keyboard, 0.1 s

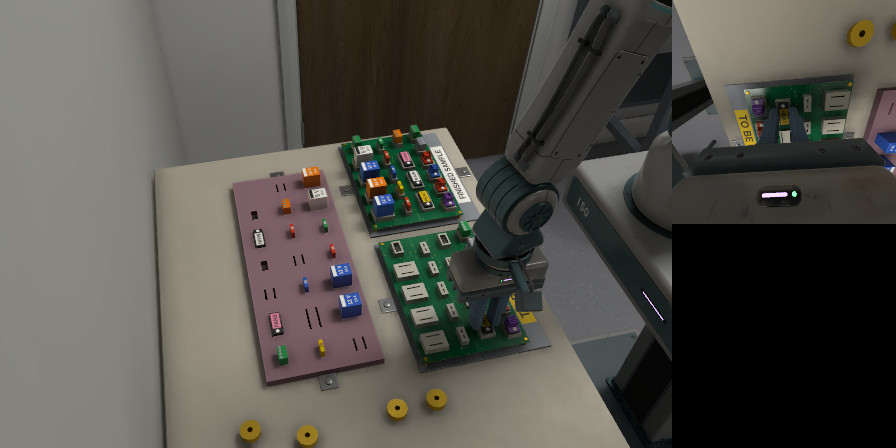R 197 708 523, 0 100 0, -97 0 -22, 15. Base. Camera 730, 0 71 70, 100 0 0

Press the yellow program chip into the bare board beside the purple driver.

> z15
